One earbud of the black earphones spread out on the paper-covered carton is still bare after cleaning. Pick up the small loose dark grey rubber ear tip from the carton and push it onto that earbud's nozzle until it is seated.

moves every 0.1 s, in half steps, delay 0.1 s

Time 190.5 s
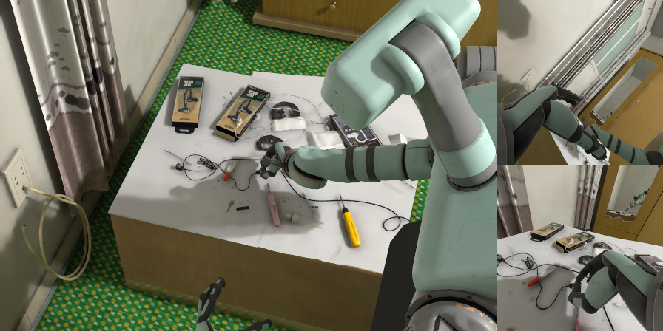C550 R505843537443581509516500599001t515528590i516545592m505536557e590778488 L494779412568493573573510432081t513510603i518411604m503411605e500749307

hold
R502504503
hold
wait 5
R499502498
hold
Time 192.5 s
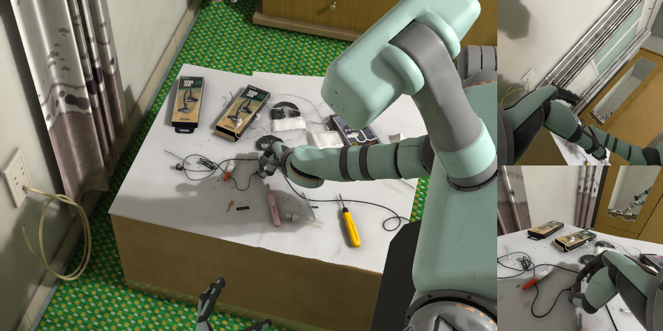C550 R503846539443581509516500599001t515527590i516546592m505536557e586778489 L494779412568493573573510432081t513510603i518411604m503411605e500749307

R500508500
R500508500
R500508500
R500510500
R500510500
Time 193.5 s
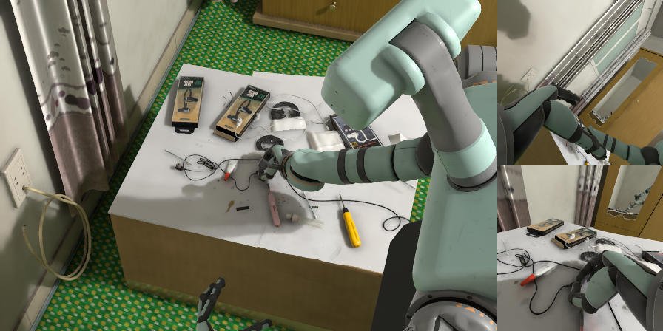C550 R503849539443581510516500599001t515527590i516545592m505537557e584778488 L494779412568493573573510432081t513510603i518411604m503411605e500749307

R500500500
R500496500
R500494500t500504499
R501494502t500502499i500497498
Rm500500501
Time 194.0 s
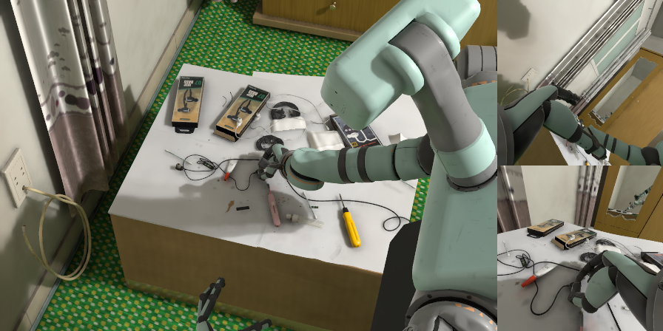C550 R503848539443582509516500599001t515528591i516546592m505537555e585778488 L494779412568493573573510432081t513510603i518411604m503411605e500749307

Rm500500502
hold
hold
hold
R502506499
R502508499
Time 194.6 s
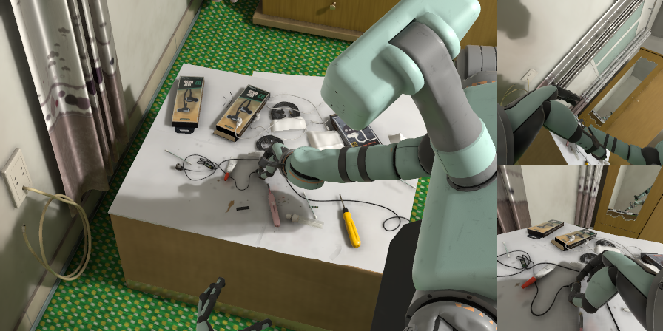C550 R503847539443581509516500599001t515527591i516545592m505537557e585778489 L494779412568493573573510432081t513510603i518411604m503411605e500749307

R500506500
hold
hold
Ri500498499
Rt500501500i500499500
Rt500499500i500501500
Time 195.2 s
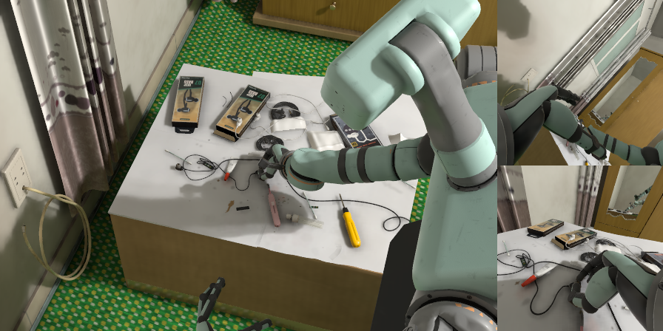C550 R503848539443581509516500599001t515527591i516546592m505537557e585778488 L494779412568493573573510432081t513510603i518411604m503411605e500749307

Rt500498500
Rt500497500i500502500
Rt500497500i500503500
Rt500494500i499510499m500500502
Ri499510499
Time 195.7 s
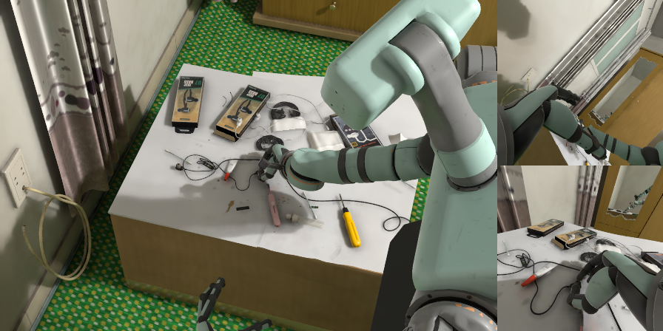C550 R503848539443581509516500599006t515524591i516548592m505537557e585778488 L494779412568493573573510432081t513510603i518411604m503411605e500749307

Rt500498500m500499504
Rm500500504
Rm500500503
R504492500m500500502
R512478500499500503500
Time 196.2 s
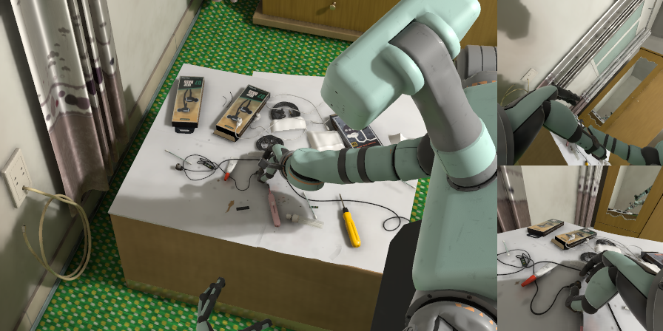C550 R503848539443581509516500599013t515521591i515557591m505537562e585778488 L494779412568493573573510432081t513510603i518411604m503411605e500749307

R521468497500500504500
R532462496500500504500
R543458494501500506500
R551456492501500506500
R556458494501500506500
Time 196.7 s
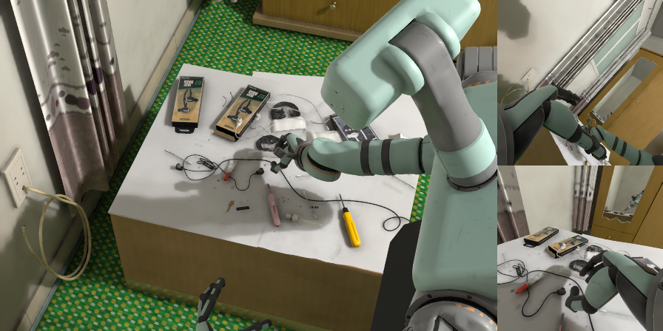C550 R511837538440579510516500599013t515521591i515557591m505536562e597777489 L494779412568493573573510432081t513510603i518411604m503411605e500749307

R558464493501500506500
R549472493501498506500
R536480495500498504500
R520492498499500503500
R507500501
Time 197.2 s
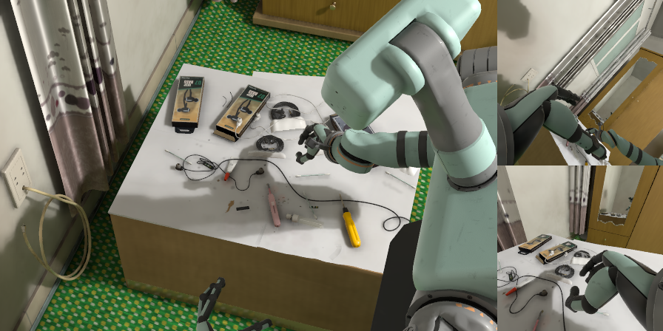C550 R524828536437577510516500599013t515521591i515557591m505536562e614772489 L494779412568493573573510432081t513510603i518411604m503411605e500749307

hold
hold
hold
hold
hold
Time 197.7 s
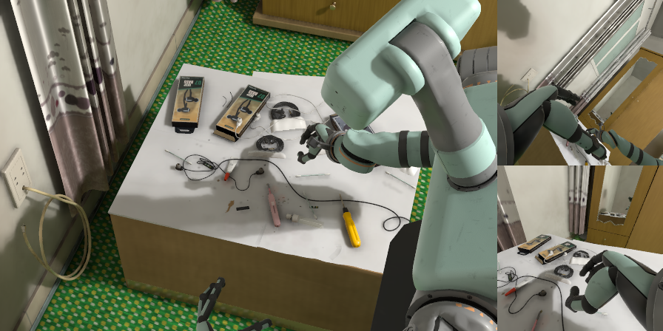C550 R524828536436576510516500599013t515521591i515557591m505536562e615772488 L494779412568493573573510432081t513510603i518411604m503411605e499749307

hold
hold
hold
hold
hold
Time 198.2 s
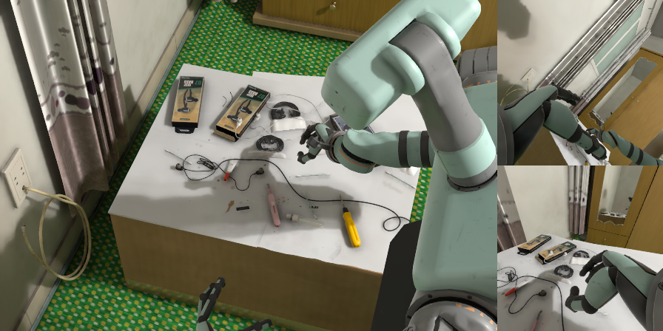C550 R524828536436576510516500599013t515521591i515557591m505536562e615772488 L494779412568493573573510432081t513510603i518411604m503411605e500749307

done
